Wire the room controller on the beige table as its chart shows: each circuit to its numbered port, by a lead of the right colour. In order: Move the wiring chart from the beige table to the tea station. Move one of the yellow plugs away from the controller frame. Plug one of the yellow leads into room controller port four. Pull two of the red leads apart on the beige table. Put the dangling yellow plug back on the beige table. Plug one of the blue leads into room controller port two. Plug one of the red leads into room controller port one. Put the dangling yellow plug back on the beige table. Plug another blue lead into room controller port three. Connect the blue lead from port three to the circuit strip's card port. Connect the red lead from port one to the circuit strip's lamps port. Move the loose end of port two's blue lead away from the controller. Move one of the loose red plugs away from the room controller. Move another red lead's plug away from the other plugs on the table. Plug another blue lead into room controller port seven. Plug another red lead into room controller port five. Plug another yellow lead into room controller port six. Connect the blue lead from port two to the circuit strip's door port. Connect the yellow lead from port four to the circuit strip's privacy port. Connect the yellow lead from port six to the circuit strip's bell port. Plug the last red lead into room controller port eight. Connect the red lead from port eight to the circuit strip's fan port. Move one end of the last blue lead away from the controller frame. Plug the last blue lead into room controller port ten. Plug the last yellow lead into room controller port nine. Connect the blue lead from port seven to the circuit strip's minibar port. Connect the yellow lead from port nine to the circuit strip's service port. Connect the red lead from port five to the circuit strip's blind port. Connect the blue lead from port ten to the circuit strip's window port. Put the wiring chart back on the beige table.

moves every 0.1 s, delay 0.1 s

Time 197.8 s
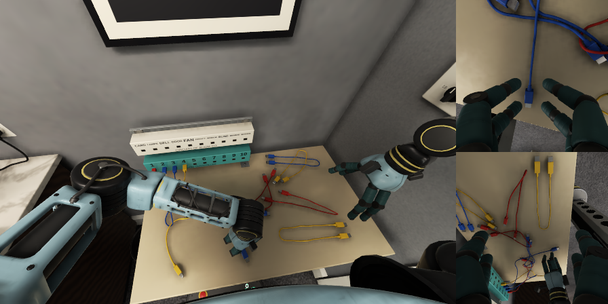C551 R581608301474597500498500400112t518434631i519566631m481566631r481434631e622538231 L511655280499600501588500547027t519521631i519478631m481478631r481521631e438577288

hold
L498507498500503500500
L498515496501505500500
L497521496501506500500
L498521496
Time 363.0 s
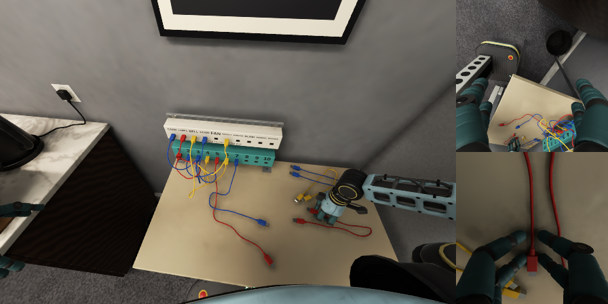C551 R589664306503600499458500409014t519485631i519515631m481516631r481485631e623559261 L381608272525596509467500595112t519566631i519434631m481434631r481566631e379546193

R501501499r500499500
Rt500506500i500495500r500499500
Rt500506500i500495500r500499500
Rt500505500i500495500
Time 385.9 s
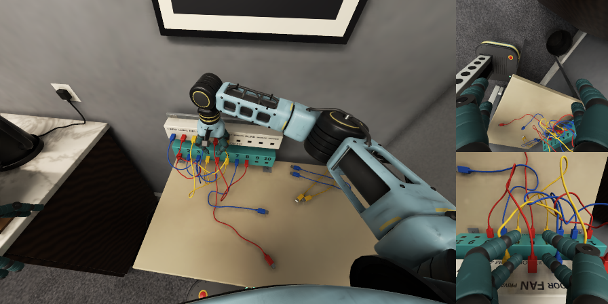C551 R488612343501600505401500510028t519478631i519521631m481522631r481478631e559566310 L381608272525596509468500595112t519566631i519434631m481434631r481566631e380546192

R546493477498481500500
R553499475498478500500
R555501470498477500500
R554502467498477499500
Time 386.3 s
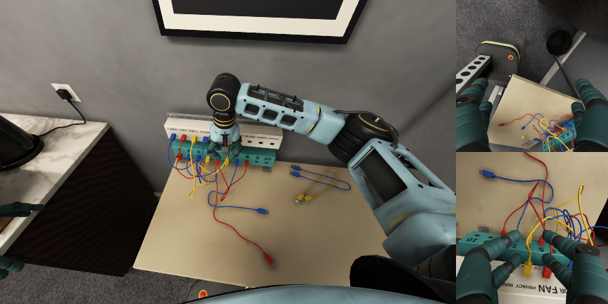C551 R502610335499600505401499489028t519478631i519521631m481522631r481478631e577567307 L381608272525596509467500595112t519566631i519434631m481434631r481566631e380546192

R556503472498476499500e554496478
R560505481498475498500
R562513489498475498500
R562522493498475499500
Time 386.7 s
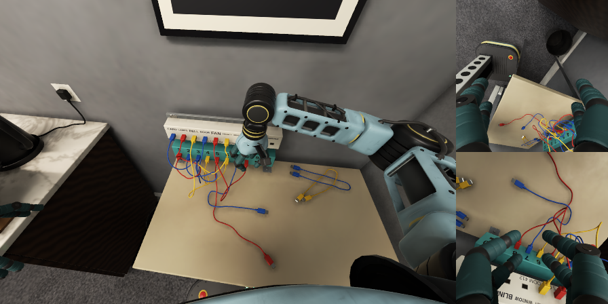C551 R521611327498600504408500461028t519478631i519521631m481522631r481478631e596566298 L381608272525596509467500595112t519566631i519434631m481434631r481566631e380546192

R560530494498476499500
R559534494498476499500
R557536495498477498500
R556536496499477498500
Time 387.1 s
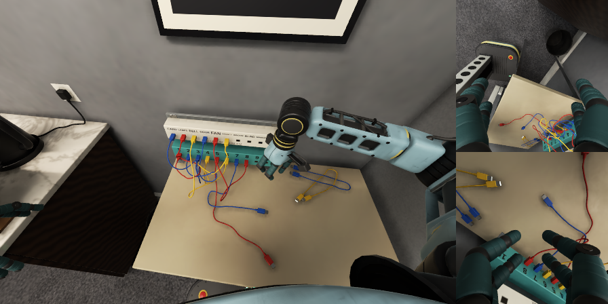C551 R541622325498600501423499436028t519478631i519521631m481522631r481478631e610565285 L381607272525596509467500595112t519566631i519434631m481434631r481566631e380546192

R554534504500478499500
R552532514500479499500
R549529526500481499500
R547527534500483499500
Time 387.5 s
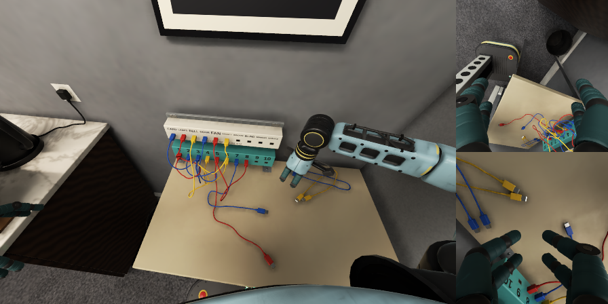C551 R559633328499600500442499418028t519478631i519521631m481522631r481478631e616564277 L381607272525596509467500595112t519566631i519434631m481434631r481566631e379546193

R546526539500483499500
R545526541501483499500
R542527538501485499500
R536529533501487499500e488509514
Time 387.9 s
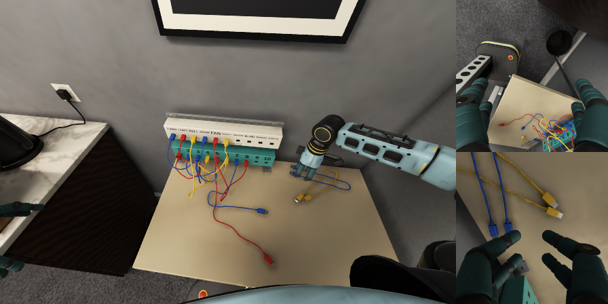C551 R575643341500600499460499408028t519478631i519521631m481522631r481478631e614567279 L381607272525596509467500595112t519566631i519434631m481434631r481566631e380546192

R525528523501491499500
R514525513
R505517505501498499500
R501509501
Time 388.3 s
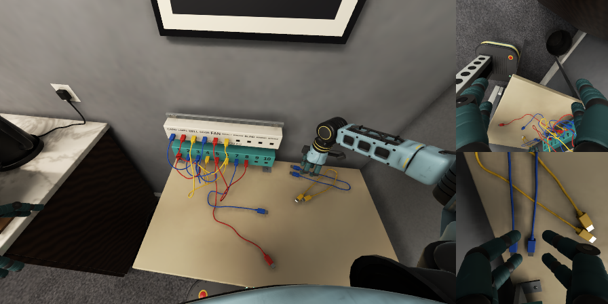C551 R584653348500600499470499405028t519478631i519521631m481522631r481478631e610570283 L381608272525596509467500595112t519566631i519434631m481434631r481566631e379546192

hold
hold
hold
hold
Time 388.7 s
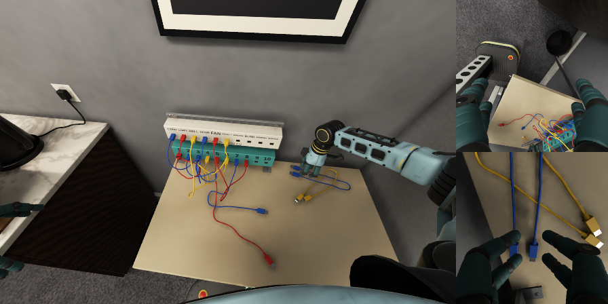C551 R584654348501600499470500405028t519478631i519521631m481522631r481478631e610570283 L381608272525596509467500595112t519566631i519434631m481434631r481566631e380546192

hold
R499499500
hold
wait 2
R498507497501503500500
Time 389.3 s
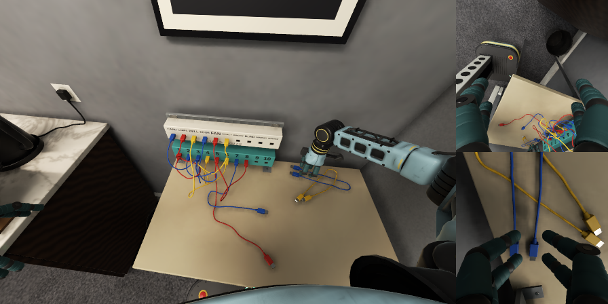C551 R583654349501600499470500405028t519478631i519521631m481522631r481478631e610571283 L381608272525596509467500595112t519566631i519434631m481434631r481566631e380546192

R496515495501506500500
R495521494501508500500
R496521495
R498518496500504500500
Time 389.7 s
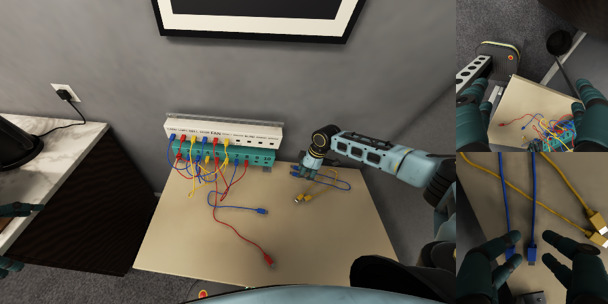C551 R582660347501600500463500407028t519478631i519521631m481522631r481478631e609573283 L381608272525596509467500595112t519566631i519434631m481434631r481566631e380546192

R499515497
hold
hold
hold
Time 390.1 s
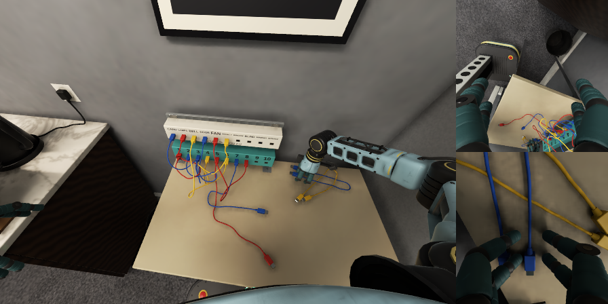C551 R582664347501600500462500408028t519478631i519521631m481522631r481478631e608574284 L381608272525596509467500595112t519566631i519434631m481434631r481566631e380546192

hold
R500501500t500505500i500496500m500495500r500505500
hold
Rt500505500i500496500m500495500r500505500
R501501499t500505500i500496500m500494500r500505500
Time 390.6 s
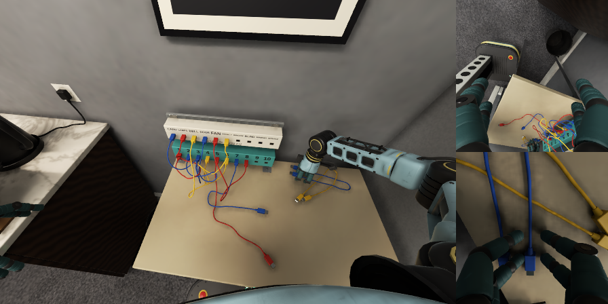C551 R582664347501600500462500408019t519483631i519518631m481519631r481482631e608575284 L381608272525596509467500595112t519566631i519434631m481434631r481566631e380546193

Rt500505500i500496500m500494500r500505500
Rt500505500i500496500m500494500r500505500
Rt500505500i500496500m500494500r500505500
Rt500505500i500496500m500499499r500500499
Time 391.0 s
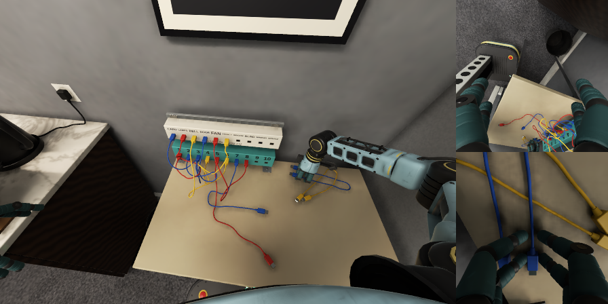C551 R582664347501600500462500408009t519489631i519513631m481516632r481486632e608575284 L381608272525596509467500595112t519566631i519434631m481434631r481566631e380546193

Rt500505500i500496500m500499499r500499499
Rt500505500i500496500
Rt500505500i500496500
Rt500505500i500495500m500499500
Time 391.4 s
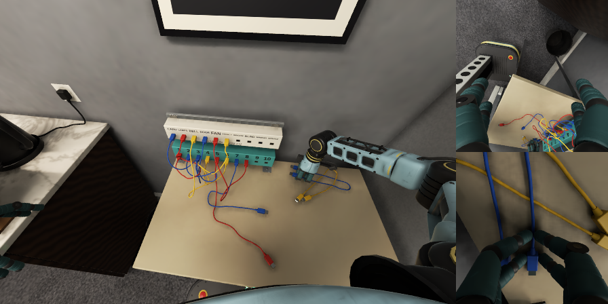C551 R582664347501600500462500408000t519494632i519510631m481516631r481485631e608575284 L381608272525596509467500595112t519566631i519434631m481434631r481566631e380546193

Rt500506500i500494500
Ri500493499
R501501499t500508496i500490495m500491497r500507497
R501500499t500519489i500473485m500475488r500524489
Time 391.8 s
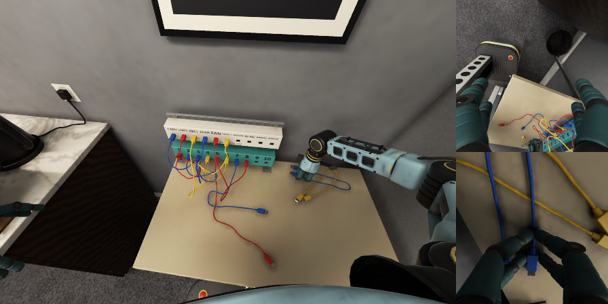C551 R582664347501600500462500408000t519495633i519510633m481515631r481485631e608574284 L381608272525596509467500595112t519566631i519434631m481434631r481566631e380546193

R501496499t500527481i500461472m500463477r500536478
R501491497t500530479i500458468m500461473r500538474
R502484492501498500500i500459468
R506480483500496500500
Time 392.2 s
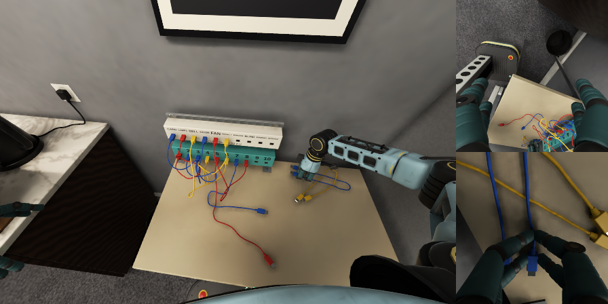C551 R582661346501600500462501408000t519497632i519508632m481513631r481488630e609573283 L381608272525596509467500595112t519566631i519434631m481434631r481566631e380546192

R511477470500492500500
R516477457500489500500
R519478449500487500500
R520480445499486501500i500461469
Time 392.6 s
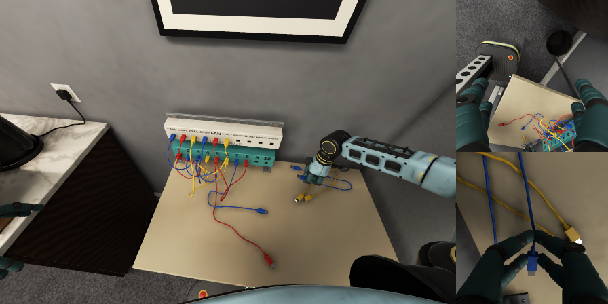C551 R586654334502600501473502404000t519497631i519507631m481513631r481488630e618565272 L381608272525596509467500595112t519566631i519434631m481434631r481566631e380546192

R523488446499486501500
R526497446499486501500
R529506447499486500500t500528480
R530512448499486500500
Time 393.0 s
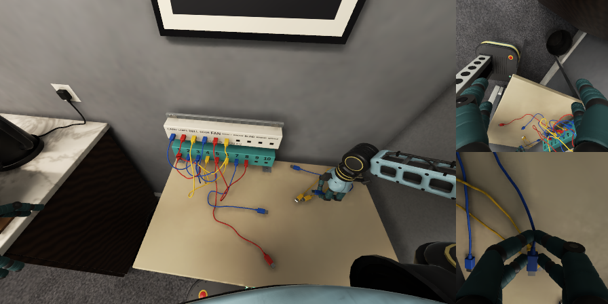C551 R595651316501600501489502401000t519497631i519507631m481513631r481488630e624555258 L381608272525596509467500595112t519566631i519434631m481434631r481566631e379546193

R531514448499486500500
R531515449499486500500e503480472
R529515451499487500500
R526516457499489500500
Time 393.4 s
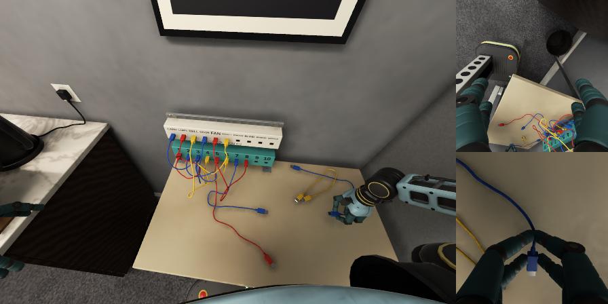C551 R605657299501600501506501400000t519497631i519507631m481513631r481488630e625547248 L381608272525596509467500595112t519566631i519434631m481434631r481566631e379546193

R518517469499492500500
R511517482
R505514493500498500500
R502511498
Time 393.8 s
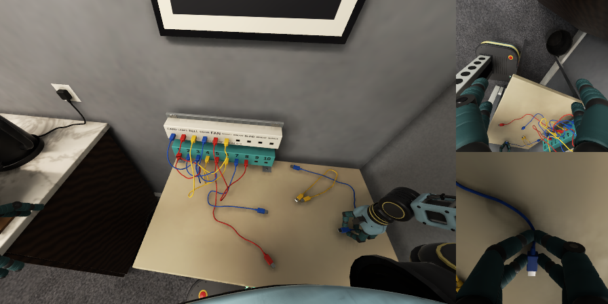C551 R610662291501600500513500401000t519498631i519507631m481513631r481488630e625546247 L381607272525596509467500595112t519566631i519434631m481434631r481566631e379546193

hold
R500503499
hold
R500500499
hold
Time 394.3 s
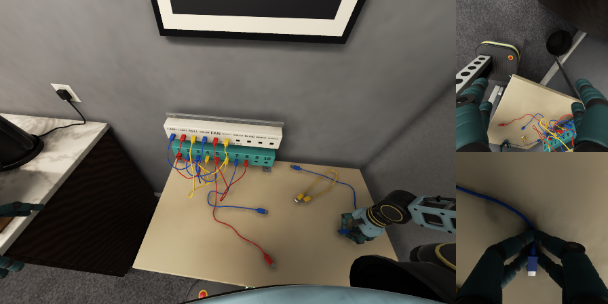C551 R610664291501600501513500401000t519497631i519507631m481513631r481488630e625547248 L381608272525596509467500595112t519566631i519434631m481434631r481566631e379546193

Rt499527481i500462470m500462474r500536475
Rt500517488i500472481m500471483r500528484
Rt500497497i500494495m500491495r500508496
Rt500483500i500512500m500506500r500493501
Rt500482501i500516501m500508500r500490501
Ri500518501m500509500r500490501
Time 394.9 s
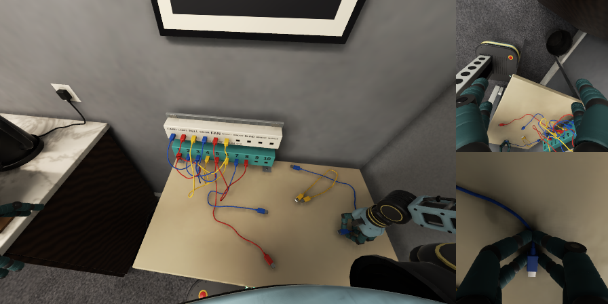C551 R610664291501600501513500401007t519487630i519511630m481516630r481485630e625547248 L381607272525596509467500595112t519566631i519434631m481434631r481566631e379546193

Rt500495500i500509500m500505500r500494500
Ri500502500m500501500r500498500
Rr500501500
hold
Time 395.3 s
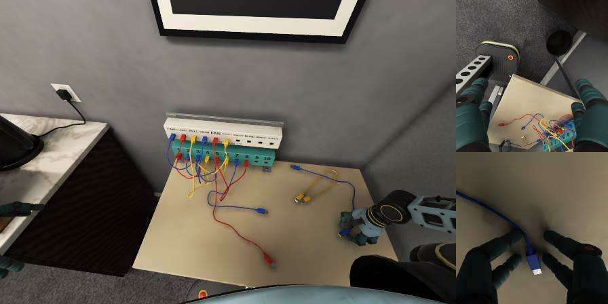C551 R610664291501600501513500401027t519479631i519522631m481522631r481478631e625547248 L381607272525596509467500595112t519566631i519434631m481434631r481566631e379546193

R500499500
R500498500
R500496499
R500490499
R500482499
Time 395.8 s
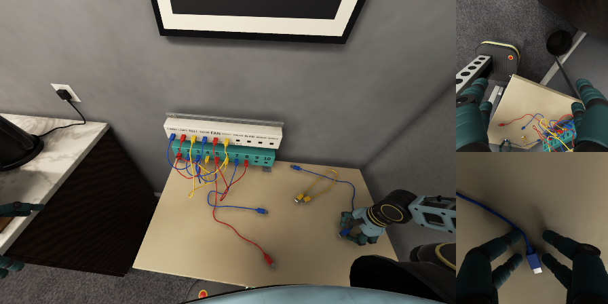C551 R610663290501600500513500401027t519479631i519522631m481522631r481479631e625546247 L381607272525596509467500595112t519566631i519434631m481434631r481566631e379546193

R497473503500502500500
R495466510500506501500
R489467526500513501500
R483472542500519502500
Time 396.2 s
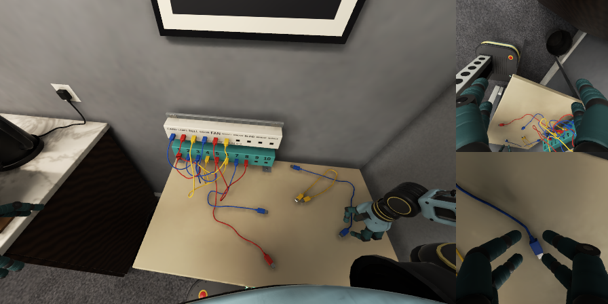C551 R608652294501600501507501400027t519479631i519522631m481522631r481479631e625542244 L381608273525596509467500595112t519566631i519434631m481434631r481566631e379546193

R479478554500523502500
R477483560500526502500
R476488562500527502500
R475493563500527502500
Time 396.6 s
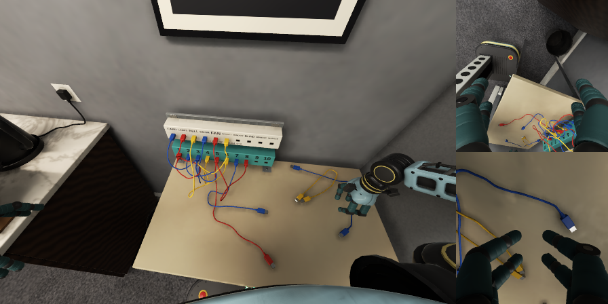C551 R601646314498600500477500403027t519479631i519522631m481522631r481479631e625550253 L381607272525596509467500595112t519566631i519434631m481434631r481566631e379546193

R474498562501527501500
R474501562501527501500
R474503562502527501500e479529548
R474505561502527501500
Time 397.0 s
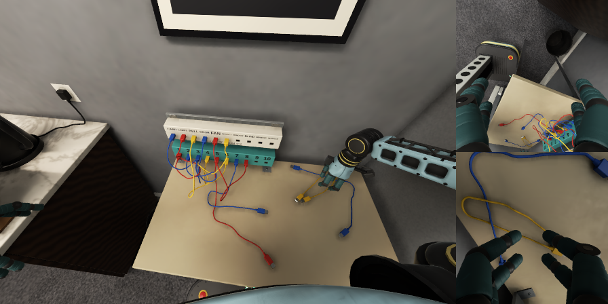C551 R592646335497600501447499415027t519479631i519522631m481522631r481479631e620562269 L381607272525596509467500595112t519566631i519434631m481434631r481566631e379546193

R476510556502524501500
R479515548502521500500
R486519532502514500500
R493519517
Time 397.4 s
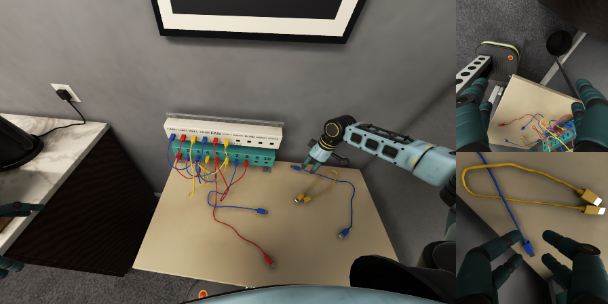C551 R585650353496600502427499431027t519479631i519522631m481521631r481479631e610570283 L381608272525596509467500595112t519566631i519434631m481434631r481566631e380546192

R499514505
hold
hold
R501501499
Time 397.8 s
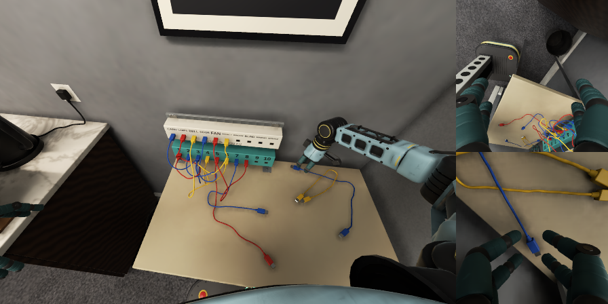C551 R584654354496600504426500433027t519479631i519522631m481522631r481479631e608572284 L381608272525596509467500595112t519566631i519434631m481434631r481566631e380546192

hold
R500502499
R499508500499499498500
R498515501497498497500
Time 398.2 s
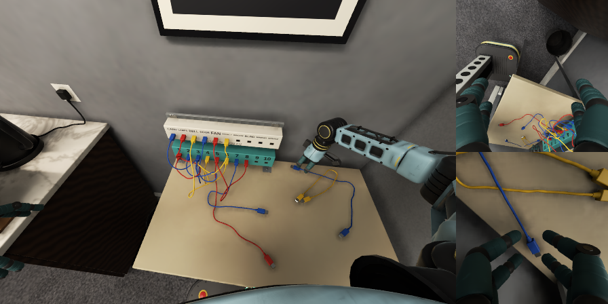C551 R584655354497600503426500433027t519479631i519522631m481521631r481479631e608572285 L381608272525596509467500595112t519566631i519434631m481434631r481566631e380546192

R497520502496497496500
R497521502497497497500
R498519501
R500515499
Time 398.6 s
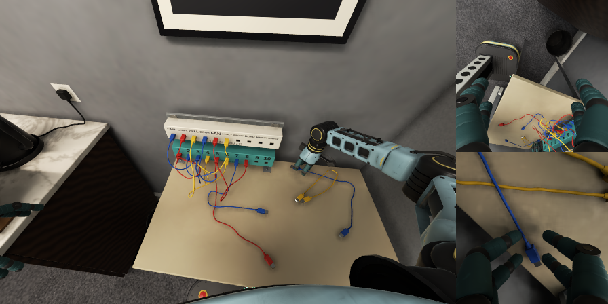C551 R583662355500600499428500430027t519479631i519522631m481522631r481479631e603576288 L381608272525596509467500595112t519566631i519434631m481434631r481566631e380546192

R501509498
hold
R500501499
hold
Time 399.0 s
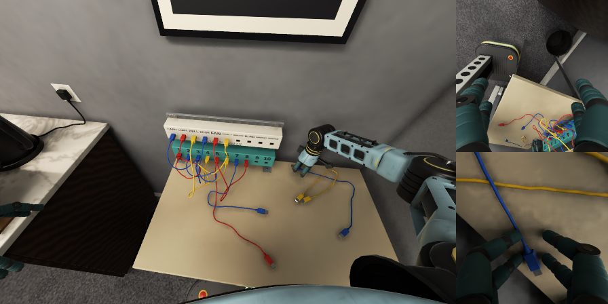C551 R583664355501600500429500430027t519479631i519522631m481522631r481479631e602577289 L381608272525596509467500595112t519566631i519434631m481434631r481566631e380546192

hold
R501501499t500504500i500495500m500496500r500504500
R502502499
Rt500504500i500495500m500496500r500504500
Rt500504500i500495500m500496500r500504500
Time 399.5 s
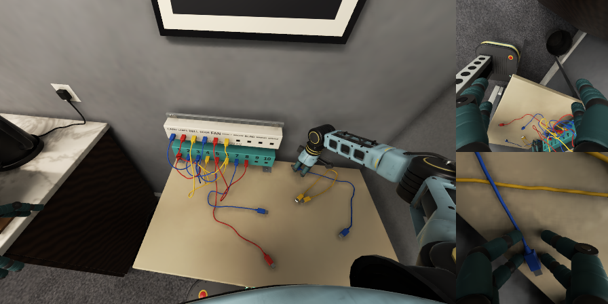C551 R584664355501600500428500430021t519481631i519518631m481519631r481481631e602577289 L381608272525596509467500595112t519566631i519434631m481434631r481566631e380546192

Rt500504500i500495500m500496500r500504500
Rt500504500i500495500m500496500r500504500
Rt500505500i500495500m500496500r500505500
Ri500495500m500501500r500499500
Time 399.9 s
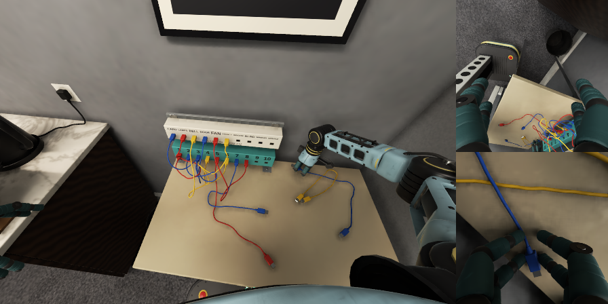C551 R584664356501600500428501430013t519484631i519513631m481516631r481484631e602577289 L381608272525596509467500595112t519566631i519434631m481434631r481566631e380546193

R500502498t500505500i500495500r500499500
Rt500505500i500495500
Rt500501500i500495500
Rt500499500i500495500
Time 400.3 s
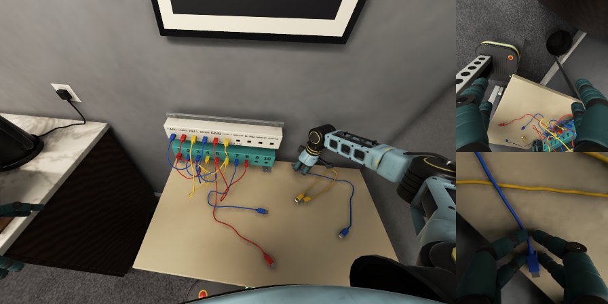C551 R584664355501600500429501430003t519488631i519507631m481517631r481484631e602577289 L381608272525596509467500595112t519566631i519434631m481434631r481566631e380546192

Ri500495500
Rt500501500i500497500r500501500
R500501498t500511496i500486492m500485494r500516494
R500499499t500521490i500474481m500470485r500531484
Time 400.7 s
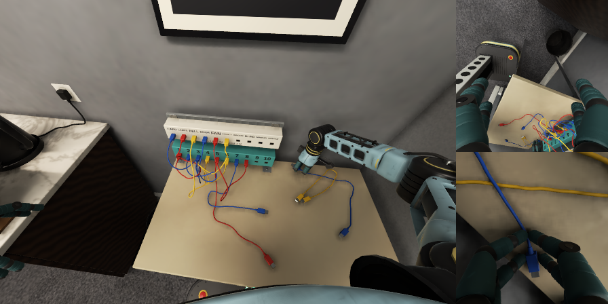C551 R584664355501600500428500430000t519489631i519501630m481515630r481486631e602577289 L381608272525596509467500595112t519566631i519434631m481434631r481566631e380546192

R500495499t500527484i500466470m500462475r500538474
R499488499i500467471
R497476497500502500500
R493467492500504500500
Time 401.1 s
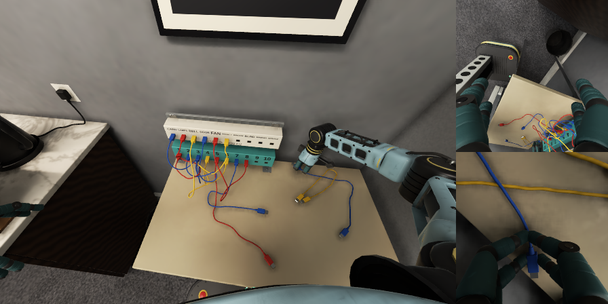C551 R583661355501600500428500430000t519491630i519500629m481513630r481487630e604575288 L381608272525596509467500595112t519566631i519434631m481434631r481566631e380546192

R485467481500511500500
R475473469500518500500i500467472
R468481461499524500500
R475489469499518501500
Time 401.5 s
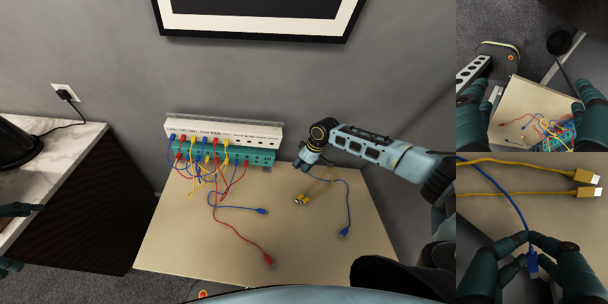C551 R576651347501600500417501444000t519491630i519500630m481513630r481487630e610571283 L381608272525596509468500595112t519566631i519434631m481434631r481566631e380546192

R486495483499510501500
hold
Rt499523485i500469472m500465476r500536475
Rt499517490i500476481m500472484r500529483
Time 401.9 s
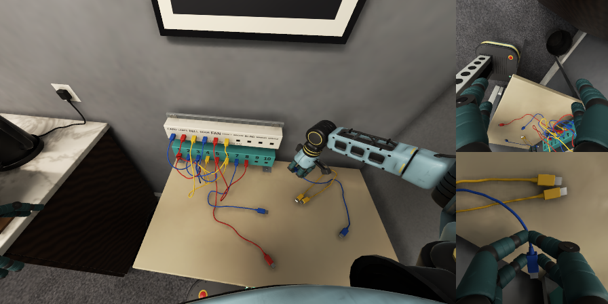C551 R572650343501600499412500452000t519491630i519500629m481513630r481487630e611570281 L381608272525596509467500595112t519566631i519434631m481434631r481566631e380546192

Rt500511494i500484488m500480490r500521489
Rt500504498i500493495m500489496r500512495
R498498494500501500500t500498500i500502500m500498499r500503499
R493495485501503500500m500497499
R486491471501506500500t500499500i500501500
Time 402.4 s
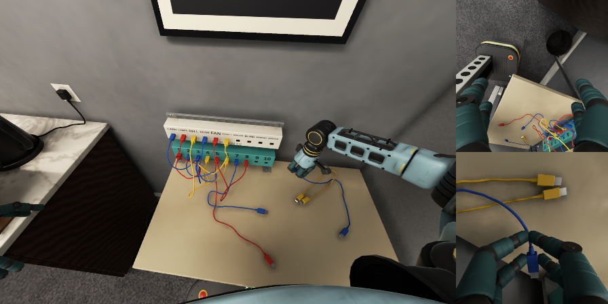C551 R572649342501600499412500452000t519489630i519503629m481515630r481486631e612570281 L381608272525596509467500595112t519566631i519434631m481434631r481566631e380546192

R479487457501509500500t500504498i500494496m500489496r500511496
R472484451500512501500t500514493i500480486m500475487r500525487
R466482454500516501500t500522486i500469474m500463476r500537475
R458485467501521501500t500517491i500476482m500469482r500531481
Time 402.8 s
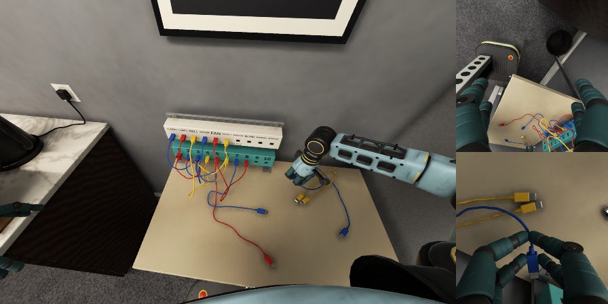C551 R564645328501600501407501462000t519490628i519501627m481514630r481487630e616567276 L381608272525596509468500595112t519566631i519434631m481434631r481566631e379546192

R450491485501526501500t500510495i500485490m500478489r500522488
R447499504502528501500t500503499i500494496m500487495r500514494
R452506519502527501500t500496502i500503501m500497499r500504499
R462511527502523501500t500496502i500504502m500497499r500503499
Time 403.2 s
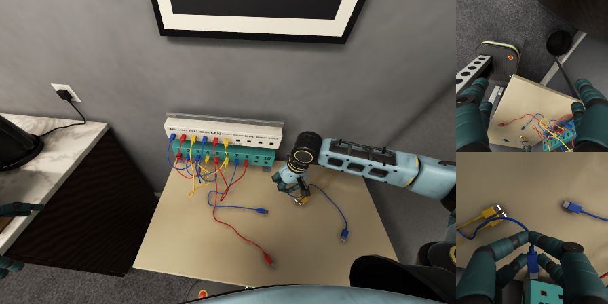C551 R548643324501600503400501491000t519490628i519502627m481514630r481487630e609573283 L381608272525596509467500595112t519566631i519434631m481434631r481566631e379546193

R472514528502518501500
R482514526501512501500t500504498i500495497m500489496r500510495e476511518
R492512524t500515492i500479486m500475487r500525486e483506513
R499508519t500524486i500468474m500463475r500537475
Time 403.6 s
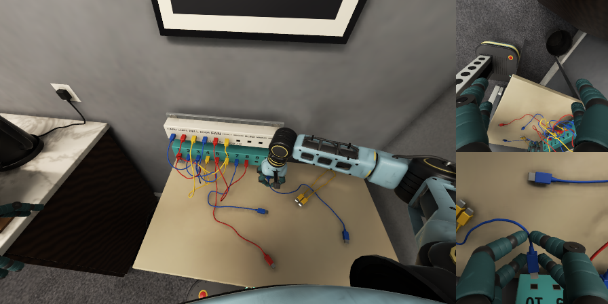C551 R538647334501600503401500512000t519489629i519502628m481514630r481487630e600578290 L381608272525596509467500595112t519566631i519434631m481434631r481566631e380546192

R502504512t500520489i500473479m500465478r500534478
Rt500513494i500481488m500473486r500526486
Rt500506497i500490494m500482492r500518492
R501500499501500500500t500500501i500499499m500491497r500508497
